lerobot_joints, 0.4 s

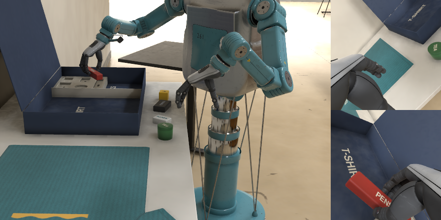R joints 5 59 -2 120 41 -72 35, 446 -397 142, 0 0 -100, 99 -14 0, 25, tips 15 27 124, 21 67 125, 4 67 125. L joints 35 34 4 99 60 -99 -32, 500 330 203, 0 0 -100, -71 71 0, 96, tips 15 12 123, 21 -106 124, 4 -106 125. Torso joints 343. Base. Camera 1482 1322 690, -61 -72 -34, -77 64 2
{"right_j1.pos": 5.4, "right_j2.pos": 59.0, "right_j3.pos": -1.6, "right_j4.pos": 119.5, "right_j5.pos": 40.9, "right_j6.pos": -72.4, "right_j7.pos": 35.4, "right_grip.pos": 27, "right_thumb_x.pos": 15.1, "right_thumb_y.pos": 26.6, "right_thumb_z.pos": 124.4, "right_index_x.pos": 20.9, "right_index_y.pos": 66.8, "right_index_z.pos": 125.2, "right_middle_x.pos": 3.9, "right_middle_y.pos": 67.3, "right_middle_z.pos": 125.2, "left_j1.pos": 35.5, "left_j2.pos": 33.5, "left_j3.pos": 3.5, "left_j4.pos": 98.9, "left_j5.pos": 59.6, "left_j6.pos": -98.9, "left_j7.pos": -31.9, "left_grip.pos": 100, "left_thumb_x.pos": 15.2, "left_thumb_y.pos": 12.0, "left_thumb_z.pos": 123.1, "left_index_x.pos": 21.2, "left_index_y.pos": -105.7, "left_index_z.pos": 124.2, "left_middle_x.pos": 4.1, "left_middle_y.pos": -106.2, "left_middle_z.pos": 125.3, "t1.pos": 343.3, "forward.pos": 0.0, "left.pos": 0.0, "turn_left.pos": 0.0}

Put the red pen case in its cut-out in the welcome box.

{"right_j1.pos": -14.9, "right_j2.pos": 58.4, "right_j3.pos": 17.6, "right_j4.pos": 124.6, "right_j5.pos": 36.3, "right_j6.pos": -75.1, "right_j7.pos": 45.5, "right_grip.pos": 11, "right_thumb_x.pos": 16.8, "right_thumb_y.pos": 38.6, "right_thumb_z.pos": 121.4, "right_index_x.pos": 20.3, "right_index_y.pos": 59.7, "right_index_z.pos": 123.1, "right_middle_x.pos": 4.1, "right_middle_y.pos": 63.2, "right_middle_z.pos": 123.9, "left_j1.pos": 35.5, "left_j2.pos": 33.6, "left_j3.pos": 3.5, "left_j4.pos": 99.0, "left_j5.pos": 59.6, "left_j6.pos": -99.0, "left_j7.pos": -31.9, "left_grip.pos": 100, "left_thumb_x.pos": 15.2, "left_thumb_y.pos": 12.0, "left_thumb_z.pos": 123.1, "left_index_x.pos": 21.2, "left_index_y.pos": -105.7, "left_index_z.pos": 124.2, "left_middle_x.pos": 4.1, "left_middle_y.pos": -106.2, "left_middle_z.pos": 125.3, "t1.pos": 343.3, "forward.pos": 0.0, "left.pos": 0.2, "turn_left.pos": 0.0}
